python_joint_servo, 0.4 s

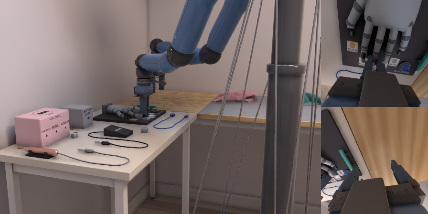R joints 14 21 81 0 -102 -14, 549 -330 102, 0 0 -100, 0 -100 0, 94. L joints -36 27 60 0 -87 43, 494 -87 38, 0 0 -100, 11 -99 0, 15. Torso joints 758. Base. Camera -258 1288 387, 43 -88 -21, -90 -44 0
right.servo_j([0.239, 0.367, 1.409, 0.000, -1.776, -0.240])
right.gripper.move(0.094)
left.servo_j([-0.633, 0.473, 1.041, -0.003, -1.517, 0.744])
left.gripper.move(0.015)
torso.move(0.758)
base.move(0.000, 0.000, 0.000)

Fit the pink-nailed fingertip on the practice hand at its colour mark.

right.servo_j([0.239, 0.368, 1.406, 0.000, -1.775, -0.239])
left.servo_j([-0.635, 0.472, 1.028, -0.003, -1.501, 0.746])
left.gripper.move(0.000)
